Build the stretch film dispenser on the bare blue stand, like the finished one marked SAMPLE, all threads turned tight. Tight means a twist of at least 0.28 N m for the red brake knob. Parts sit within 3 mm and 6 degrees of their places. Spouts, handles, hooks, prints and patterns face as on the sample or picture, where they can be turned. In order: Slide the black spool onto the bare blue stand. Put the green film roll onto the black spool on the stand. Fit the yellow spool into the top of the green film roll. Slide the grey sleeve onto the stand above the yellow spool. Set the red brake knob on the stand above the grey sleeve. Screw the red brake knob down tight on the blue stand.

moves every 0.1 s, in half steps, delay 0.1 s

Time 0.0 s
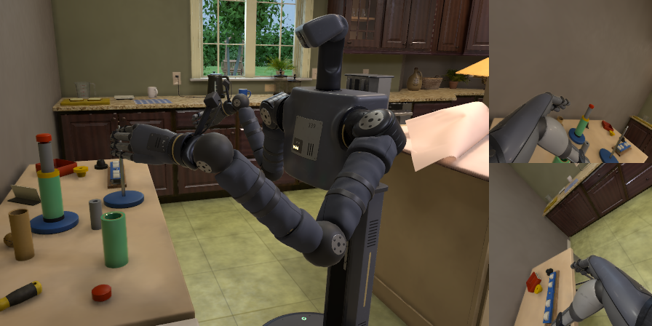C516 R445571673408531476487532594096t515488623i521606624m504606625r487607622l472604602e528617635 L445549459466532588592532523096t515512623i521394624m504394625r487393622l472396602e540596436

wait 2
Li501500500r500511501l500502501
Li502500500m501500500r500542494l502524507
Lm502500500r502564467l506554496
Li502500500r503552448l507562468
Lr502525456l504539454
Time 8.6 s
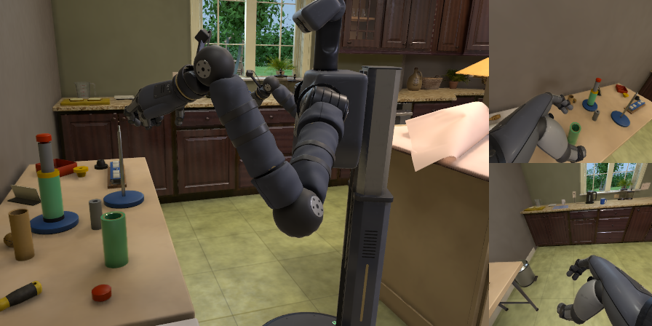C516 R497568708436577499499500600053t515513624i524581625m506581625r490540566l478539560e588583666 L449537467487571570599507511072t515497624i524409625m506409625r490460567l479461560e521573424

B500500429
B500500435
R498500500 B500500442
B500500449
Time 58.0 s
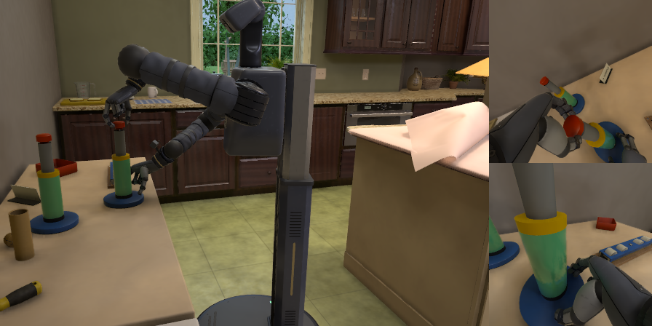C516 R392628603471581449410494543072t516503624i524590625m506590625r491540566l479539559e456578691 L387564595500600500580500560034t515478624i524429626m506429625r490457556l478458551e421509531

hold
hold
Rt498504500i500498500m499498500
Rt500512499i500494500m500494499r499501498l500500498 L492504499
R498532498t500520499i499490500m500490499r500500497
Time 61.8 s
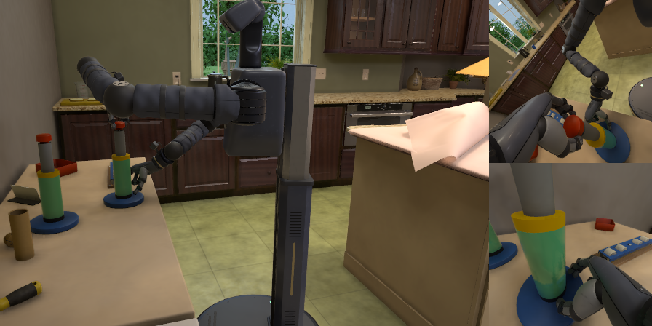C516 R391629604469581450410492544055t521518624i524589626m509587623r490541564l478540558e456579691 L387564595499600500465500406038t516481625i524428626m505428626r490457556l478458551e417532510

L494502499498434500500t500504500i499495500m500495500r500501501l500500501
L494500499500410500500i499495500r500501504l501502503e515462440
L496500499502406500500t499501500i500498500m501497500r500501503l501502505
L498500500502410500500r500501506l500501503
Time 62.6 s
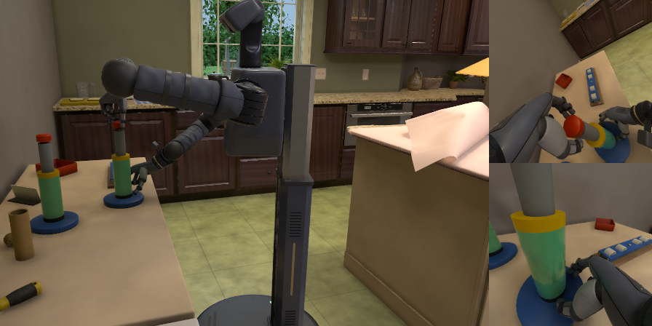C516 R391629604469581450410492544055t521518624i524589626m509587623r490541564l478540558e456579691 L387564595500600500572500430046t515484625i524423626m506423626r490459563l478460556e421518498

L494502501500398500500r500500502l500500502
L494502501500396500500
L496502501500396500500r500501501e499472589
L496502499500396500500
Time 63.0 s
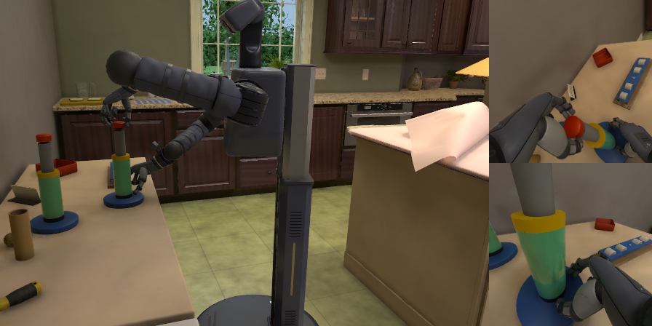C516 R391629604469581450410492544055t521518624i524589626m509587623r490541564l478540558e456579691 L386564595500600500600500497046t515484625i524423626m506423626r490459565l478460559e420512511

L496502499498396498500l501501501
L496504499498396498500e508504597
L496504501498408498500
L496502501500426498500e513498565
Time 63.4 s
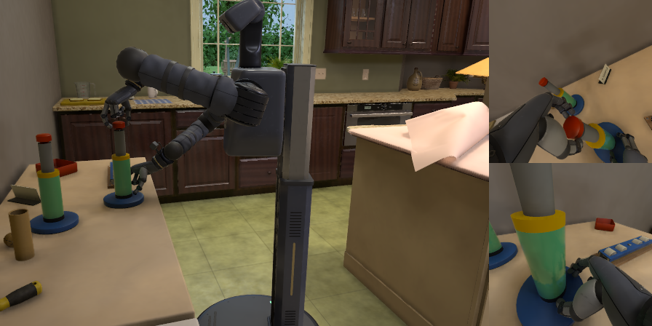C516 R391629604469581450410492544055t521518624i524589626m509587623r490541564l478540558e456579691 L386564595499600500576500565046t515484625i524423626m506423626r490460566l479461559e421510530

L498502500500454498500
L496502497500480500500
hold
hold
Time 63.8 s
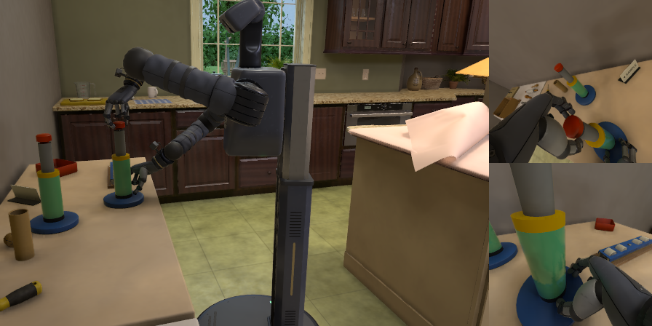C516 R391629604469581450410492544055t521518624i524589626m509587623r490541564l478540558e456579691 L387563595500600500554500584046t515484625i524423626m506423626r490460566l479461560e422510540

hold
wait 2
L492504499
hold
L492504499
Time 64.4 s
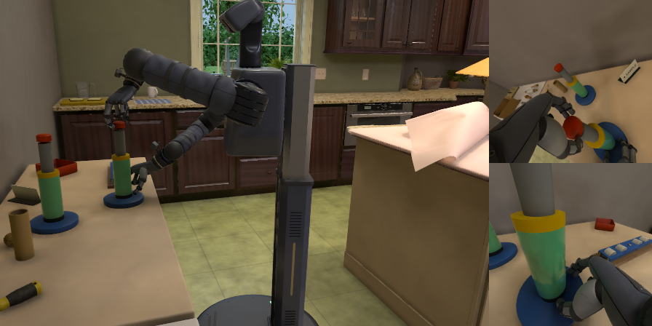C516 R391629604469581450410492544055t521518624i524589626m509587623r490541564l478540558e456579691 L386564595500600500554500584046t515484625i524423626m506423626r490460566l479461560e422511540

hold
hold
L496502499500504498500t500498500i500502500m500502500
L498502500500510498500t500495500i500506500m500505500
L498502500500520500500t500495500m500505500
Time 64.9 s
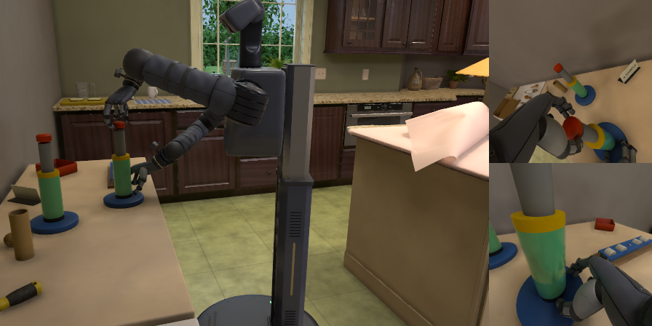C516 R391629604469581450410492544055t521518624i524589626m509587623r490541564l478540558e456579691 L386564595500600500555500583046t515484625i524423626m506423626r490460566l479461560e422511539

L498502500500532500500t500495500i500505500m500505500
L498502500500560498500t500493499i499503499m500503499
L496502497500586498500t501478494i498510497m500510496r500499498l500500498
L496502497500600500500t502465488i498517495m499516493r500500497e495488412
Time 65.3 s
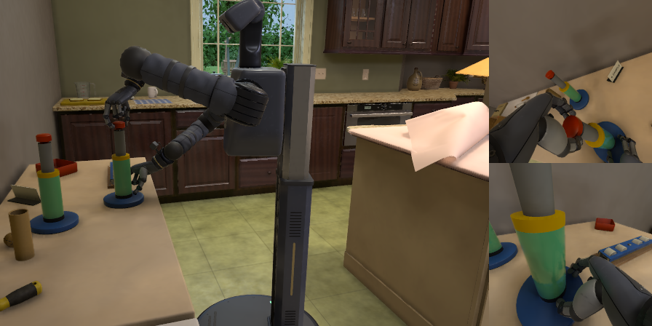C516 R391629604469581450410492544055t521518624i524589626m509587623r490541564l478540558e456579691 L387564595500600500575500566038t516480625i524428626m506427626r490460566l479461560e421509533

L496502497500602500500m499516494l501500497
L496502497500602500500t501466488i498518495m499517494r500500497
L494502497500602500500t500468489r500500497l501499497e502520407
L494502497500602500500t500471491i498516496m501515495r500500497
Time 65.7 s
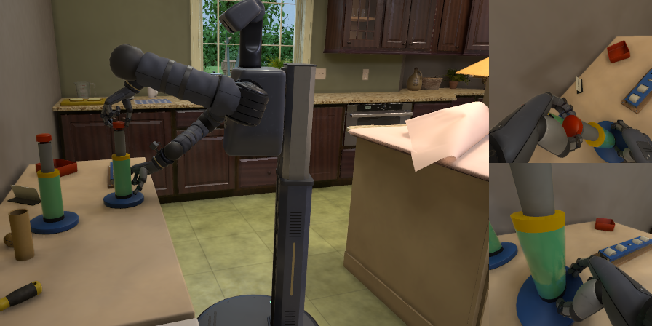C516 R391629604469581450410492544055t521518624i524589626m509587623r490541564l478540558e456579691 L387564595500600499600500499034t517478624i524429625m505428625r490460563l479461557e420510515

L494502497500602498500t499475493i498514497m501512497r500500497l500500498
L492502499502598498500t498479494i499511498m501510497r500500497l500500498
L492502499502592498500t498484496i499509498m500508498l500500498
L492502499502588500500t498487497i499507499m500507498r500499498l500499498
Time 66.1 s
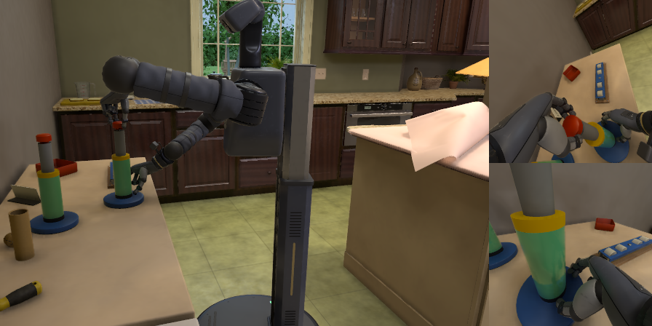C516 R391629604469581450410492544055t521518624i524589626m509587623r490541564l478540558e456579691 L387564595500600499573499432035t516478624i524429625m506428625r490460559l479460554e421517500

L492502499500588500500t498489498i499506499m500506498
L492502499500592498500t498487498l500499499
L492502499500598498500t498483496i498509498m500508497r499499499l500499499
L492502501500594498500t498480495i498510498m500509497
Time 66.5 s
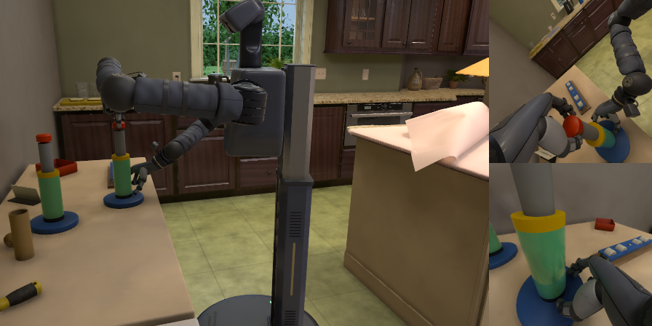C516 R391629604469581450410492544055t521518624i524589626m509587623r490541564l478540558e456579691 L387564595499600499516499401036t516479624i524429625m506428625r491459557l479459552e419528499

L492502501500578498500t498481495r499499499l500499499
L492502501500552498500t498480495r500498499
L494502501500526498500
hold
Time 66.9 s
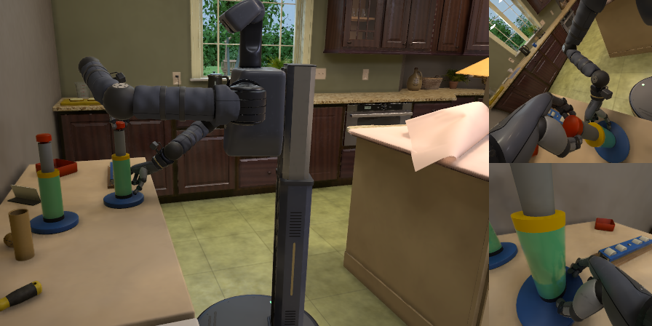C516 R391629604469581450410492544055t521518624i524589626m509587623r490541564l478540558e456579691 L387564595498600500462499408035t516479624i524429625m506428625r490458556l478458551e417534510

hold
L493502503500494498500t498484496i499508498m500508498
L491502503500488498500t499494499i500503499m500503499
L492502501500480498500t500501500i500499500m500499500
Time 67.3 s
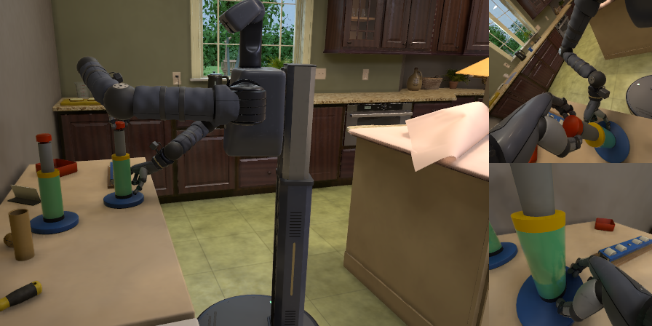C516 R391629604469581450410492544055t521518624i524589626m509587623r490541564l478540558e456579691 L387564595499600500459500409035t516479624i524429625m506428625r490457556l478458551e417534511

L492502501500466498500t500502500i500498500m500498500
L494502501498438498500t500503500i499497500m500497500e508482455
L494502501498414498500t500503500i499496500m500496500
L496502499500404500500t500503500m500497500
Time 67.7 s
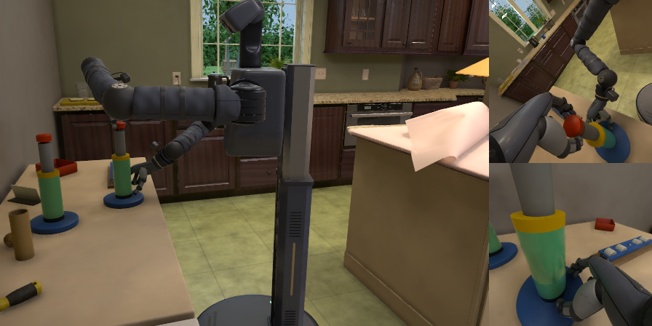C516 R391629604469581450410492544055t521518624i524589626m509587623r490541564l478540558e456579691 L387564595499600499485499401041t516482624i524427625m506426625r490457556l478458551e418533505

L498502500502404500500t500502500i500497500r500502504l500501503
L498502502502406500500t499501500r500501504e513440484
L496502501502408498500t499500500r500502507l501502506e502464511
L494502501500404498500l500501503
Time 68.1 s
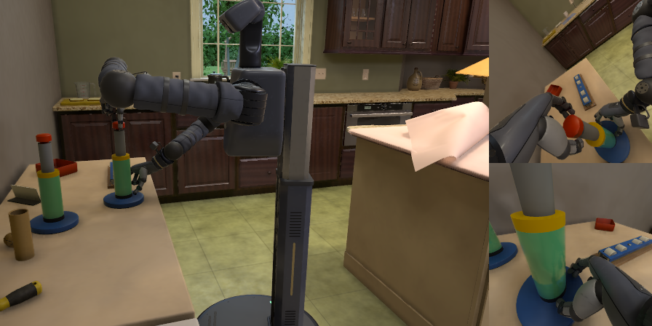C516 R391629604469581450410492544055t521518624i524589626m509587623r490541564l478540558e456579691 L387564595499600499551499414047t516484624i524423625m506423625r490459559l478459553e420522498

L494502501500400498500r500501505l500500503
L494502501500396500500r500500502l500500502
R505534495 L496502501500396500500r500500502
L496502501500396500500e500466591
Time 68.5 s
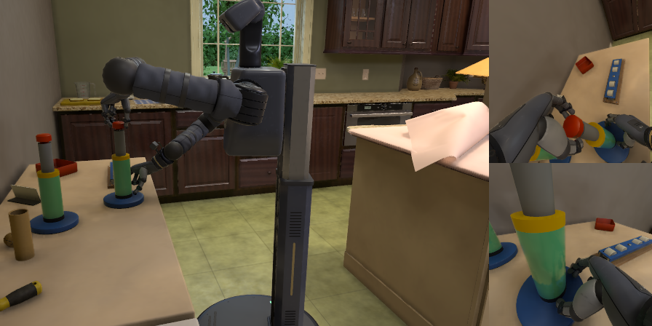C516 R391629604469581450410492544055t521518624i524589626m509587623r490541564l478540558e456579691 L387564595500600500595500469047t515484624i524422625m506423625r490460564l478460557e419516506

L494502501500396500500r500500501l500500501
L494504499498396498500r500500501e506488596
L494504499498396498500
L496502499498408498500
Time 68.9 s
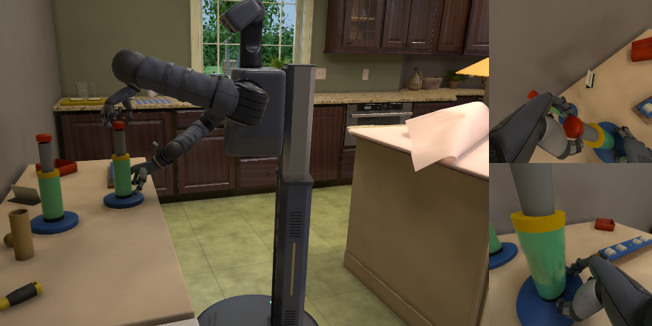C516 R391629604469581450410492544055t521518624i524589626m509587623r490541564l478540558e456579691 L387564595500600500591500542047t515484624i524422625m506423625r490460566l478460558e420512525

L498504500500428498500l501501501
L496504499500454498500e507504540
L494504499498480500500
hold
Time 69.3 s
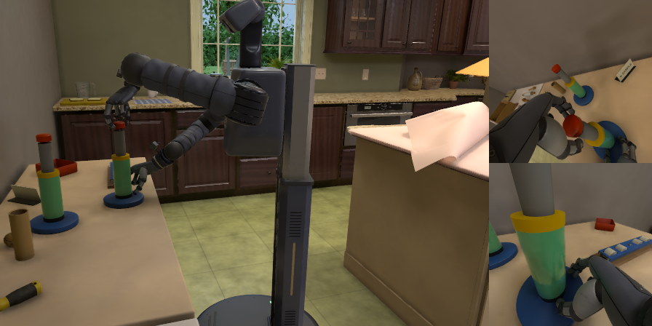C516 R391629604469581450410492544055t521518624i524589626m509587623r490541564l478540558e456579691 L387564595500600500556499583047t515484624i524422625m506423625r490460566l479461559e421514539

hold
R505532495 Lt500499500i500501500
L494502497502504498500t500495500i500505500m500505500
L494502497502510498500
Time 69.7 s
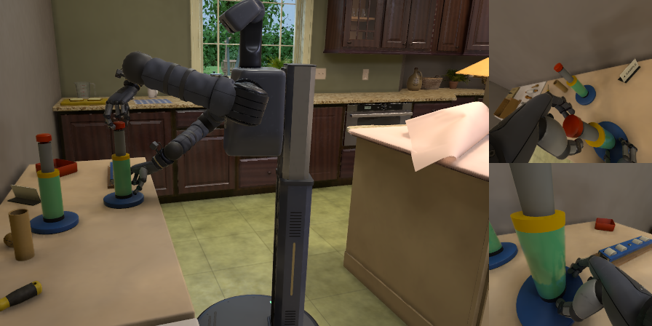C516 R391629604469581450410492544055t521518624i524589626m509587623r490541564l478540558e456579691 L387564595500600499555500584046t515484625i524423625m506423625r490460566l479461559e421513540

L494502499500518500500t500495500i500505500m500505500
L496502499500532500500t500495500i500504500m500501500
L494502499500560498500t501486497i499506499m500506498r500500499l500500499
L494504499500586498500t502472492i498513497m499513496r500500497l500500497
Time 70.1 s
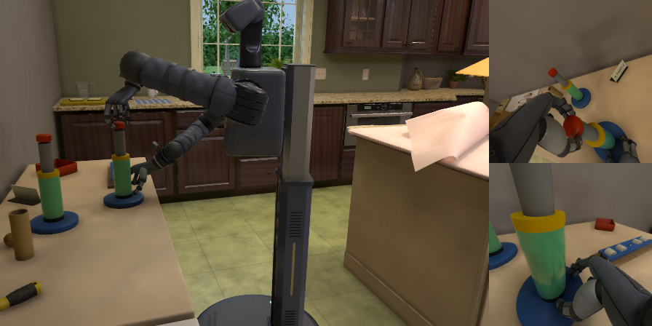C516 R391629604469581450410492544055t521518624i524589626m509586623r490541564l478540558e456579691 L387564595500600500570500572038t516480625i524428626m506427625r490460566l479461559e421513536

L494504499500600500500t502468489i498515496m499516494l501500497e495490412
L494502499500602500500t501475492i499512497m500513496r500500497
L494502499500602500500t501471491i499515496m500515495r500500497l501499498
L494502499500602498500t501470490i499516496m500516495l500500498
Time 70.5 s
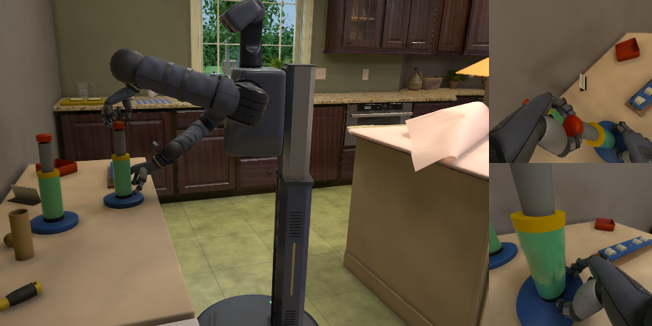C516 R391629604469581450410492544055t521518624i524589626m509587623r490541564l478540558e456579691 L387564595500600499600500508034t516478624i523429625m506428625r490460563l479461556e420511519

L494502499500602498500t501471491i498515496m500515495r500500497l500500498e505528416
L494502499502602498500t501474493i498512497m500513496r500500497l500500498
L494502499502600500500t500478494i499510498m500511497l500499498
L494502499502596500500t500482496i499508499m500509498r500499497l500499498
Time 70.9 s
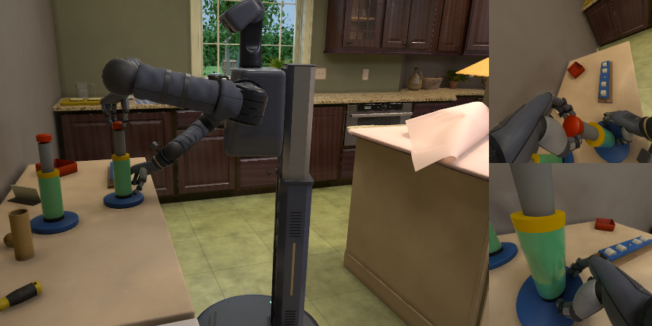C516 R391629604469581450410492544055t521518624i524589626m509587623r490541564l478540558e456579691 L387564595500600499579499438034t516478624i523429625m506428625r490460560l479460554e420517502

L492502499500592498500t500484497i499507499m500508498l500499498
L492504499500592498500t500486497m500508498
L494504501500596500500t499488498i500506499m500506498r499499499l500499499
L494504499500600500500i500505499
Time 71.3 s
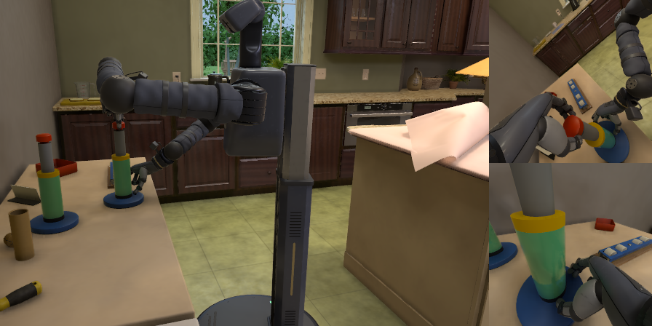C516 R391629604469581450410492544055t521518624i524589626m509587623r490541564l478540558e456579691 L387564595499600499522500403035t516479625i523429626m506428625r490459557l479459552e419528498

L494504501500592498500
L494504501500574498500r500499499e489510561
L494504501498548500500
L494502501498522500500t498486497i499506499r500499499
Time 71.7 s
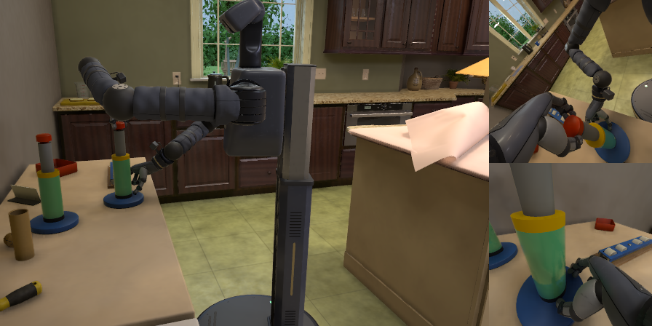C516 R391629604469581450410492544055t521518624i524589626m509587623r490541564l478540558e456579691 L387564595499600501464500407036t516479625i524429625m506428625r490458556l478459551e417534509

Lt498485496m500507498
hold
hold
L496504501498496500500t499493499i499503499m500503499
L496502501498492500500t500500501i500499500m499500500
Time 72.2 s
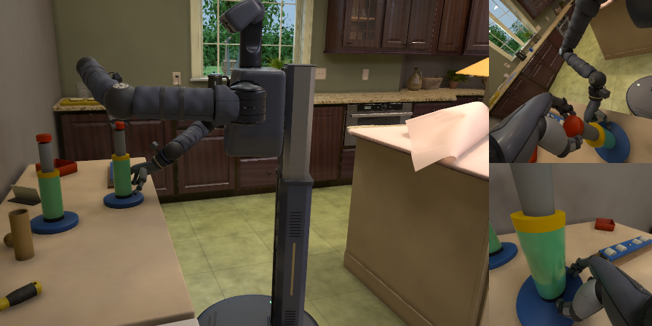C516 R391629604469581450410492544055t521518624i524589626m509587623r490541564l478540558e456579691 L387564595499600500459500409035t516479624i524429626m506428625r490457556l478459551e417534511

L494502501498484500500t500502500i500498500m500498500
L494504501500476500500t500502500i500497500m500497500
L494504499500452498500t500503500i500496500m500496500
L496504499498422498500t500503500i500495500m500496500r500501502l500501501e512474443
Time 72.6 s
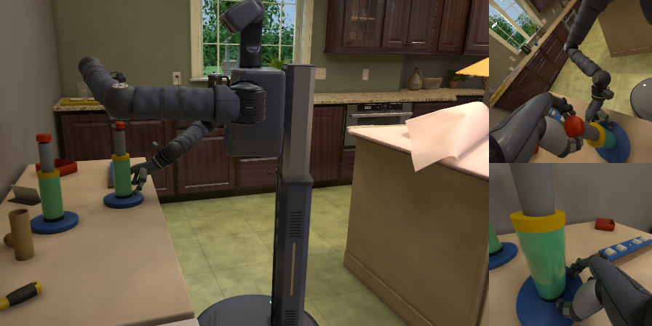C516 R391629604469581450410492544055t521518624i524589626m509586623r490541564l478540558e456579691 L387564595499600500469500405040t516482625i524427625m506427625r490457556l478459551e417534509

L496502497500406500500t499502500r500501504l500501503
L496500499502406500500i500498500r500503505l501503504
L496502499502406498500t499500500r500501506l501501505
L496504501500406498500r500500504e506456501
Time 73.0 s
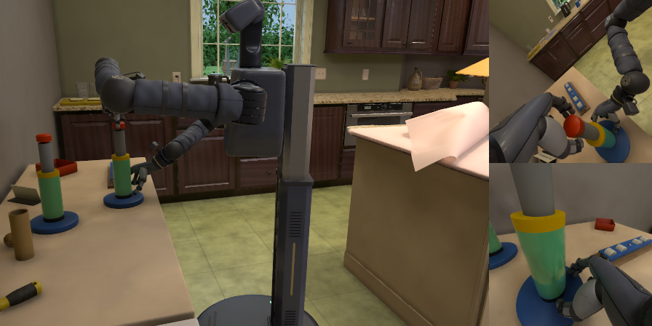C516 R391629604469581450410492544055t521518624i524589626m509586623r490541564l478540558e456579691 L387564595499600499530499404047t515484625i524422625m506423625r490459560l478460554e419527498

L496502501500406500500r500499503l500500503e498474522
L496502501500402500500r500500502
L494502501500398500500r500500502l500500502
L494502501500396500500
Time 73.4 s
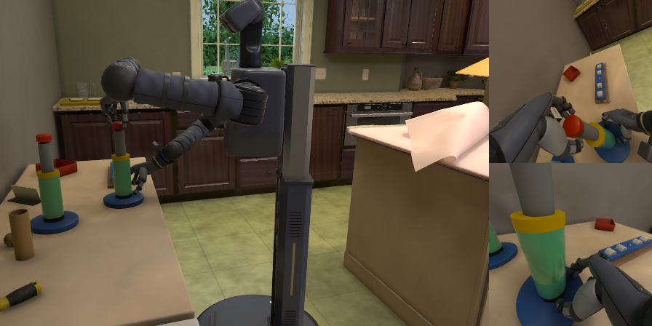C516 R391629604469581450410492544055t521518624i524589626m509586623r490541564l478540558e456579691 L387564595500600499584500445047t515484625i524422625m506423625r490459564l478461558e420520502

L494502501500396498500r500500501e497466587
L494502499500396498500e504462596
L496502499500396500500
L496502499498396500500
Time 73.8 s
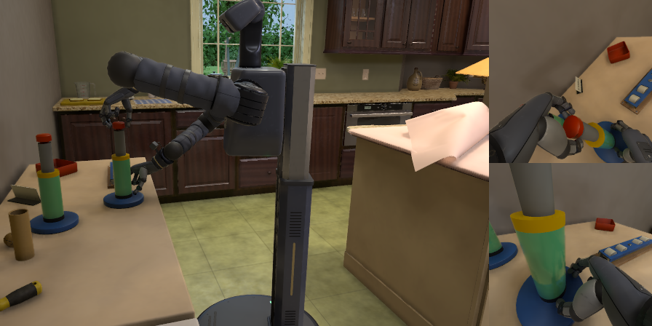C516 R391629604469581450410492544056t521518624i524589626m509586623r490541564l478540558e456579691 L387564595501600500599499517047t515484625i524422625m506423625r490459566l478461559e419512518

L496504499498402498500e507508590
L496504501498420498500
L496504499500442498500
L496504499500470498500
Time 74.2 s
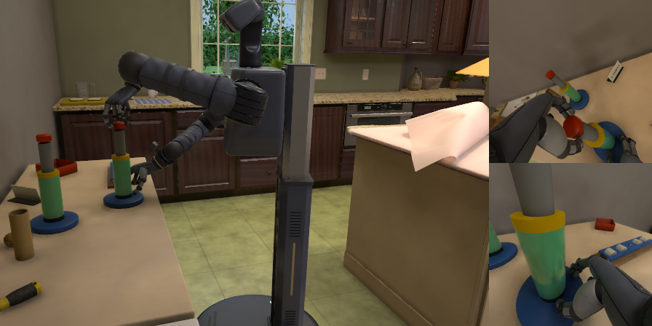C516 R391629604469581450410492544056t521517624i524589626m509586623r490541564l478540558e456579691 L387564595500600500565500576047t515484625i524422625m506423625r490459566l478461559e421513536

hold
hold
L496502497500504500500t500498500i500502500m500502500
L496502497500508500500t500494500i500505500m500505500
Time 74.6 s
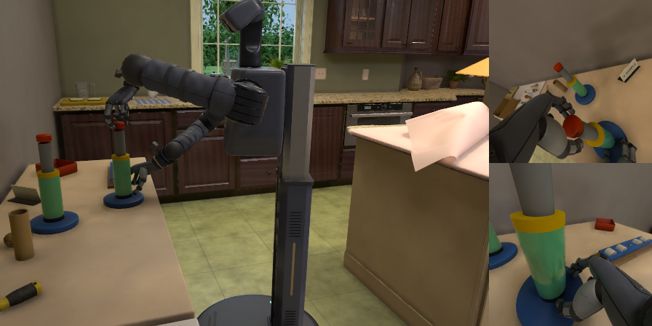C516 R391629604469581450410492544055t521518624i524589626m509586623r490541564l478540558e456579691 L387564595500600500555500584047t515484625i524422625m506423625r490459566l478461559e421515539

L494502499500518500500
L494502501500534500500t500494500i500505500m500505500
L494502499500562500500t500494498i499503499m500503499e496482453
L494502499500586498500t501479495i499510498m500510497r500500498l501500498
